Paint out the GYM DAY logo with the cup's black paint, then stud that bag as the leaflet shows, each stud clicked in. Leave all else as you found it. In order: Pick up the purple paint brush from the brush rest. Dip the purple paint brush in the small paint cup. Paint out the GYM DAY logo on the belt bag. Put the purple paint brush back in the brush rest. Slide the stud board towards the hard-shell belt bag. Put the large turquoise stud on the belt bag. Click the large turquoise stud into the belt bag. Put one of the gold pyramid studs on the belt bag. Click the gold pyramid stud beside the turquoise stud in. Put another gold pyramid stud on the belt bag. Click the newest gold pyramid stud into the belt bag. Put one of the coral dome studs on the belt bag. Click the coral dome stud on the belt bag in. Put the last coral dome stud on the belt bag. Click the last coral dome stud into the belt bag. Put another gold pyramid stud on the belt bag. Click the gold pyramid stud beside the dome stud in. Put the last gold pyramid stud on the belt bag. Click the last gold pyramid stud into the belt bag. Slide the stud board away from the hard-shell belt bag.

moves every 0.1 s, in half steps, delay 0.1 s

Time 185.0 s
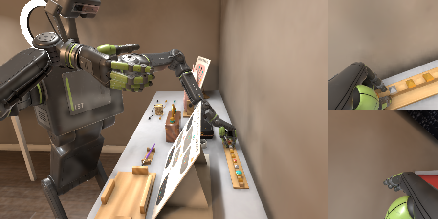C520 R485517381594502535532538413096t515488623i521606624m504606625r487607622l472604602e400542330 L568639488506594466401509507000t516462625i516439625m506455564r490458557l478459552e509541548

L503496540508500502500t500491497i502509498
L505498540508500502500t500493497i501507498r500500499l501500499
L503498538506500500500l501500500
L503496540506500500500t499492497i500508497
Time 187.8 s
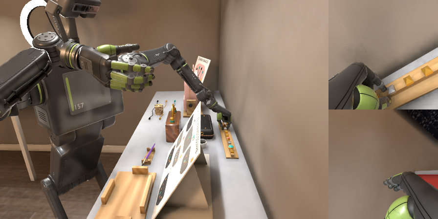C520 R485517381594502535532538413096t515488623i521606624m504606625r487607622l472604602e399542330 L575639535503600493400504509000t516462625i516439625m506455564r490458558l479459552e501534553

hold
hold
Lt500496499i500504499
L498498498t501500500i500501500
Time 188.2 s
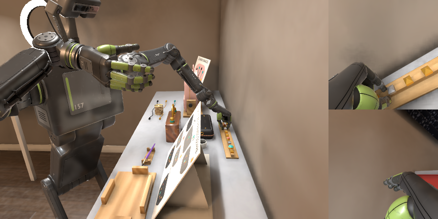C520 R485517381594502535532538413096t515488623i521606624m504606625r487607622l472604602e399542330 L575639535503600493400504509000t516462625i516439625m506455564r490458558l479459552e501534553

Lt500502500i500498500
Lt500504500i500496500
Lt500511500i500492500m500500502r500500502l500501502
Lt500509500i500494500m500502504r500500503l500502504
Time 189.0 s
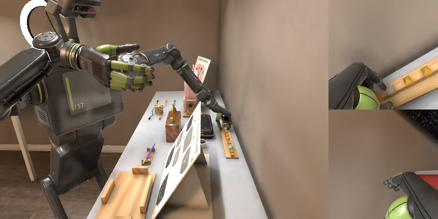C520 R485517381594502535532538413096t515488623i521606624m504606625r487607622l472604602e399542330 L575639535503600493400504509013t516473625i515432626m506458569r490459563l478460557e501533553

L496466500m500500502r500500502l500500502
L496462500m500499502
L498464508502502500500
L498470520m500499502l501501501
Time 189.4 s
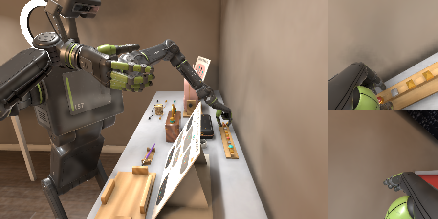C520 R485517381594502535532538413096t515488623i521606624m504606625r487607622l472604602e399542330 L574633535503600493400504508013t515473625i515433626m506458572r490460566l478460559e501528553

L496474536504502502500
L497474548506502502500
L497476552506502502500
L495476552506504502500
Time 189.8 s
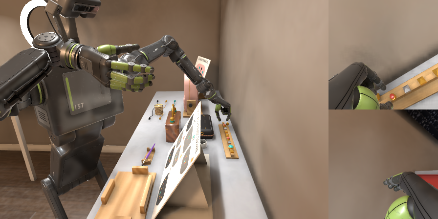C520 R485517381594502535532538413096t515488623i521606624m504606625r487607622l472604602e399542330 L574628542502600496401502510013t515473625i515433626m506457574r490460566l479461560e499523553

L495480546
L496484534504502502500
L496490522
L498494510
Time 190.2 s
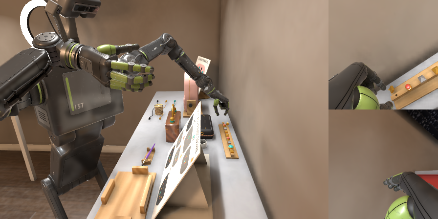C520 R485517381594502535532538413096t515488623i521606624m504606625r487607622l472604602e399542330 L574624553500600500401500512013t515473625i515433626m506457574r490460566l479461560e498521553

hold
hold
hold
L494494478498500500500t500507500i500493500
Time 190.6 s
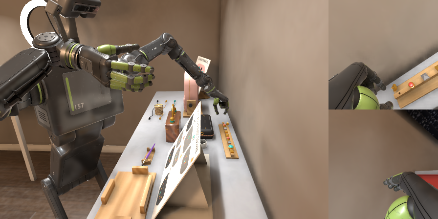C520 R485517381594502535532538413096t515488623i521606624m504606625r487607622l472604602e399542330 L574623554500600500401500512013t515473625i515433626m506457574r490460566l479461560e498521553

L489492456494500500500
L487490434490500500500
L485490418486500502500
L483488406486500502500
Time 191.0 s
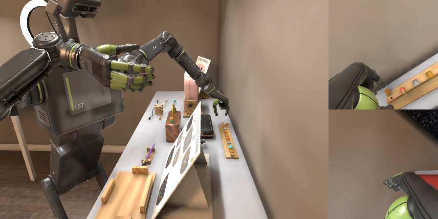C520 R485517381594502535532538413096t515488623i521606624m504606625r487607622l472604602e399542330 L572622543500600495401500512023t515480625i515426626m506457574r490460566l479461560e498518552

L481488402484500502500
L481488398484500502500
L483488400484502502500
L483488410486502502500
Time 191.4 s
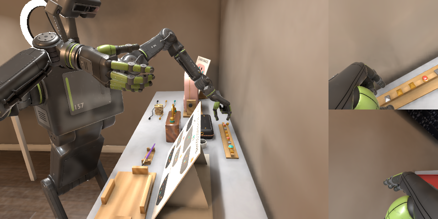C520 R485517381594502535532538413096t515488623i521606624m504606625r487607622l472604602e399542330 L568620521498599483401500512023t515480625i515426626m506457574r490460566l479461560e499515550

L485490424488500500500
L487492444490500500500
L491494462
L496496482496500500500
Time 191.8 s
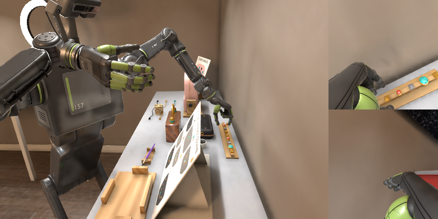C520 R485517381594502535532538413096t515488623i521606624m504606625r487607622l472604602e399542330 L565619506497597475401500512023t515480625i515426626m506457574r490460566l479461560e501515549

L496496494
hold
hold
hold
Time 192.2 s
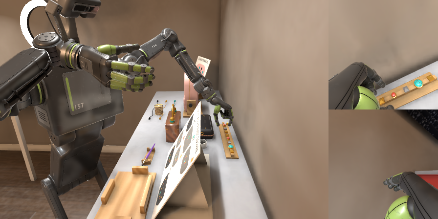C520 R485517381594502535532538413096t515488623i521606624m504606625r487607622l472604602e399542330 L565619504497597474401500512023t515480625i515426626m506457574r490460566l479461560e501516549

hold
hold
L498496502
hold
